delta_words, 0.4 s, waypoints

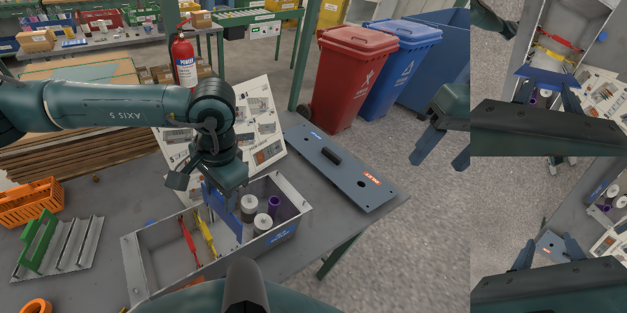R 340 256 258, 0 100 0, -98 0 20, 56. L -30 364 259, 0 100 0, -65 0 76, 49. Base. Camera 572, 0 69 72, 100 0 0

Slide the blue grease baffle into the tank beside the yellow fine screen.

R right 0 L down 9 away 1 cw 11 close 10 B500500500
